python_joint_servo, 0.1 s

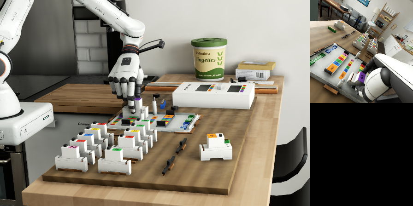R joints -35 23 107 -57 87 118, 517 164 62, 7 1 -100, -3 -100 -1, 15, tips 19 42 175, 21 92 178, 9 64 89, -14 61 80, -31 59 72. Torso joints 582. Base. Camera 1034 -1577 544, -24 94 -25, 97 24 -4
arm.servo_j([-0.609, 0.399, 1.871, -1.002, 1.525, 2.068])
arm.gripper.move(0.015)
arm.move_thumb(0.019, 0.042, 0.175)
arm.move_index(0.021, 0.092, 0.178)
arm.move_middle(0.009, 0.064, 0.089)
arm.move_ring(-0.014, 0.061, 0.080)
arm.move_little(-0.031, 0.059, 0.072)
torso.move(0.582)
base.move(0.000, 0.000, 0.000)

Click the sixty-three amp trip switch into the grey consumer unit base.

arm.servo_j([-0.609, 0.401, 1.871, -1.003, 1.524, 2.069])
arm.gripper.move(0.001)
arm.move_thumb(0.019, 0.041, 0.175)
arm.move_index(0.021, 0.093, 0.178)
arm.move_ring(-0.014, 0.061, 0.079)
arm.move_little(-0.030, 0.059, 0.073)
